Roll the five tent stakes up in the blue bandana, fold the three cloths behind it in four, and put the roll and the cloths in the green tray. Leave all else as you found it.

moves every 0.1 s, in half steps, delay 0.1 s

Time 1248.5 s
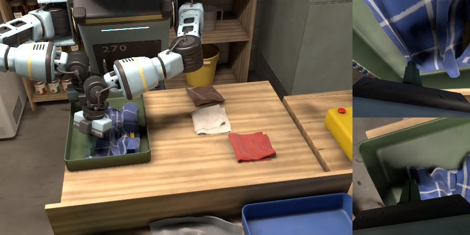C538 R417700515503600509599496513002e341630507 L427698461482593469588502453000e505637512

R516496502 L522504499500500500500
R516494502 L524504499
R516494502 L522504499
R514496502 L520502499
R510498499 L518500500
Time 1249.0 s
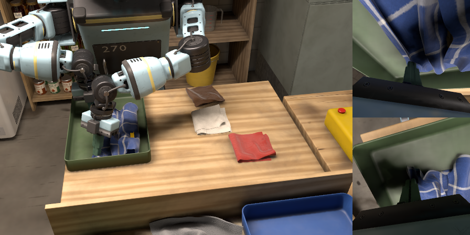C538 R422698516503600509599496513002e345630505 L432698461482593469588502453000e511637512

R508498499 L514496500
L506490499
L502486498e502484500
R500500502 L500486498500498500508
L498490500506486499500
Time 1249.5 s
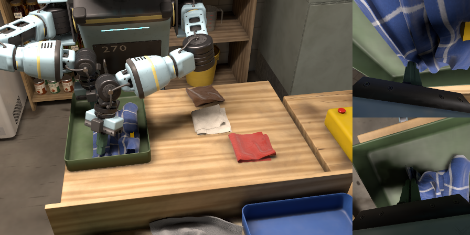C538 R423698515503600509599496513002e346629504 L435696461482593469588502453000e513636512

L498494500512474498513
L496498499515470496500
L498498500515468496506
L498498500512468498500
L498498500512468498507
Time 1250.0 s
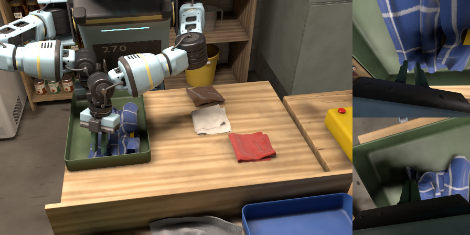C538 R423698516503600509599496513002e346629504 L434695461490596476596503474019e506635512

L496498499514468498500
L494498499514468498506
L496498499515468496500
L498498502513470496500
L498500502506482499500
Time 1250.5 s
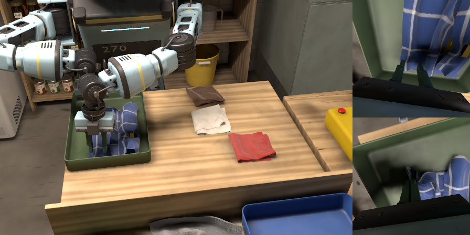C538 R423698516503600509599496513002e346629504 L433694461498599487600503505032e497635513

L498500500502494500500
hold
L500500500
L500500500500502500509
L498502500
